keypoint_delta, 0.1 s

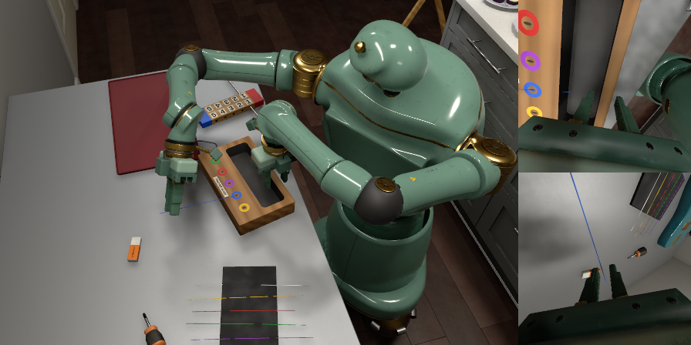R -209 914 666, -16 77 -62, 53 -47 -71, 18. L 26 972 791, -1 100 -1, 89 1 46, 37. Camera 1012, -1 77 64, 100 2 0

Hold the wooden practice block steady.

R500500500493506509506494491 L500500500510500506489499495
